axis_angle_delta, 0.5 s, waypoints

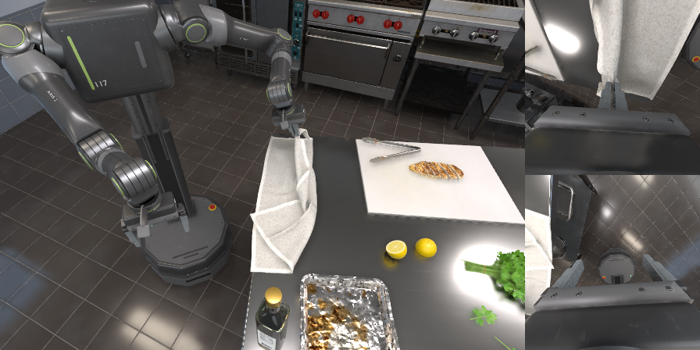R 600 8 194, 0 0 -100, 0 -100 0, 110. L 288 524 129, -4 36 -93, -49 -82 -30, 4. Camera 1060 115 834, -64 23 -73, 35 94 -1

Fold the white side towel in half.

right position: 0.0 0.0 0.0
left position: -3.4 -3.9 -5.1; rotation: 0.44 -0.89 -0.07 4.6; gripper: 0.6
